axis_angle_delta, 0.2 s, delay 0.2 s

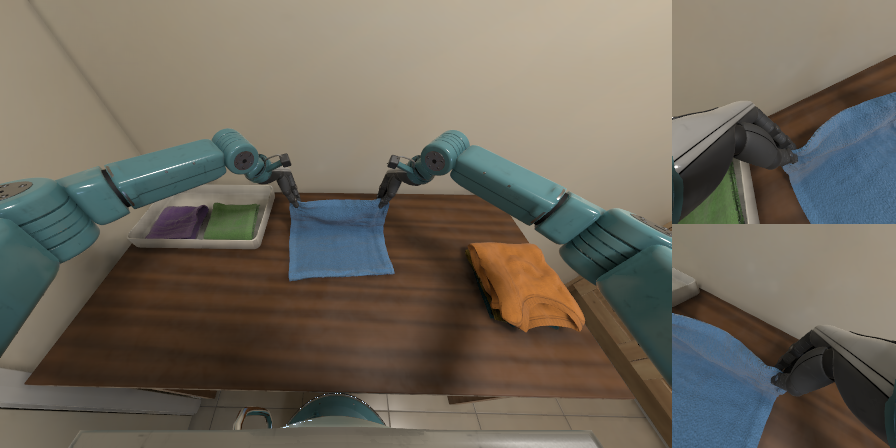R 606 -127 925, -18 36 -92, 98 0 -20, 0, tips 16 40 124, 21 54 125, 4 54 124. L 612 112 924, -19 -36 -91, -98 0 20, 0, tips 15 -38 125, 21 -51 126, 4 -51 126. Base. Head 0 49. Camera 149 0 1353, 66 0 -75, 0 -100 0

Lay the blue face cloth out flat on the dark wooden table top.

right position: 1.8 -0.1 -3.9; rotation: 0.09 0.99 0.04 2.1; thumb: 0.1 1.7 -0.7; index: 0.0 -1.1 -0.4; middle: 0.0 -0.4 -0.2
left position: 2.2 0.0 -3.9; rotation: 0.15 0.96 0.22 2.2; thumb: 0.2 -2.5 -1.0; index: -0.1 1.6 -0.7; middle: 0.0 0.7 -0.4
head: 0.1 0.0
